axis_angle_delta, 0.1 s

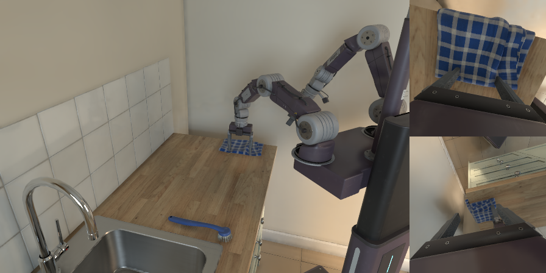R 440 -48 188, 34 33 -88, -71 71 -1, 100. L 554 168 16, 2 -1 -100, -71 -70 -1, 98. Camera -604 945 744, 81 -40 -43, -45 -89 -1

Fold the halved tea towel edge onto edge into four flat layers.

right position: 0.0 0.0 0.0; rotation: -0.89 -0.27 -0.37 0.1
left position: -3.0 2.9 -0.6; rotation: 0.39 0.92 0.05 1.2; gripper: 9.8
